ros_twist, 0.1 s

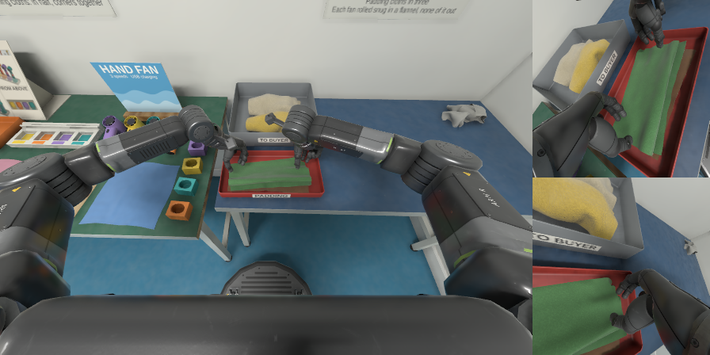R 492 -126 840, -23 3 -97, 77 -60 -20, 36, tips 15 21 124, 24 72 125, 6 72 125, -10 40 66, -21 39 60. L 478 107 841, -23 3 -97, -77 61 20, 36, tips 15 -21 124, 23 -72 125, 6 -72 126, -10 -40 66, -21 -39 59. Base. Head 0 55. Camera 83 0 1373, 54 0 -84, 0 -100 0

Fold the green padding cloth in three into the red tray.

right_twist: {linear: {x: 0.046, y: 0.002, z: -0.001}, angular: {x: -0.15, y: -0.16, z: -0.64}}
right_gripper: {position: 0.035}
right_thumb: {thumb_x: 0.000, thumb_y: 0.000, thumb_z: 0.000}
right_index: {index_x: 0.000, index_y: 0.000, index_z: 0.000}
right_middle: {middle_x: 0.000, middle_y: 0.000, middle_z: 0.000}
right_ring: {ring_x: 0.000, ring_y: 0.000, ring_z: 0.000}
right_little: {little_x: 0.000, little_y: 0.000, little_z: 0.000}
left_twist: {linear: {x: 0.026, y: -0.003, z: 0.000}, angular: {x: -0.16, y: -0.11, z: -0.65}}
left_gripper: {position: 0.036}
left_thumb: {thumb_x: 0.000, thumb_y: 0.000, thumb_z: 0.000}
left_index: {index_x: 0.000, index_y: 0.000, index_z: 0.000}
left_middle: {middle_x: 0.000, middle_y: 0.000, middle_z: 0.000}
left_ring: {ring_x: 0.000, ring_y: 0.000, ring_z: 0.000}
left_little: {little_x: 0.000, little_y: 0.000, little_z: 0.000}
cmd_vel: {linear: {x: 0.000, y: 0.000}, angular: {z: 0.00}}
head: {pan: 0.00, tilt: 0.00}
